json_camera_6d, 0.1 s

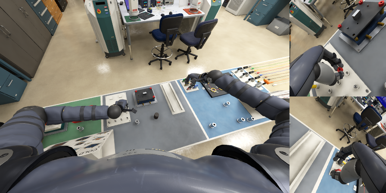R 334 -89 737, 0 52 86, -25 -83 50, 25, tips 15 27 125, 24 67 126, 6 66 125, -10 40 66, -22 39 60. L -143 96 723, 0 54 84, 0 84 -54, 6, tips 15 -35 124, 24 -56 125, 6 -56 126, -9 -41 60, -21 -40 55. Base. Head 0 59. Camera 736, 0 -52 -85
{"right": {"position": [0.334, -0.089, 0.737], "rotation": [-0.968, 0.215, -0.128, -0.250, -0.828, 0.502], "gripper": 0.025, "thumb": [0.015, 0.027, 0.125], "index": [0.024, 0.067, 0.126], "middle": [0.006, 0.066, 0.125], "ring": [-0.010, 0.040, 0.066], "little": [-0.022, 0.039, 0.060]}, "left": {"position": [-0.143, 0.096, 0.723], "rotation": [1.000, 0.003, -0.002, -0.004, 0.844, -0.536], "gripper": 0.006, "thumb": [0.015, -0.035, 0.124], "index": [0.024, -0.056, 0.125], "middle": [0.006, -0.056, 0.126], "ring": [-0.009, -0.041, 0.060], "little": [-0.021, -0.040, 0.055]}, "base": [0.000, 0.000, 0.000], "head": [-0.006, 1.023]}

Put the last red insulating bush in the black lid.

{"right": {"position": [0.334, -0.089, 0.738], "rotation": [-0.968, 0.215, -0.129, -0.250, -0.828, 0.502], "gripper": 0.025, "thumb": [0.015, 0.027, 0.125], "index": [0.024, 0.067, 0.126], "middle": [0.006, 0.066, 0.125], "ring": [-0.010, 0.040, 0.065], "little": [-0.021, 0.039, 0.060]}, "left": {"position": [-0.122, 0.066, 0.709], "rotation": [1.000, 0.005, -0.007, -0.008, 0.819, -0.574], "gripper": 0.000, "thumb": [0.015, -0.041, 0.122], "index": [0.023, -0.053, 0.124], "middle": [0.006, -0.052, 0.123], "ring": [-0.010, -0.041, 0.059], "little": [-0.021, -0.040, 0.053]}, "base": [0.000, 0.000, 0.000], "head": [-0.006, 1.023]}
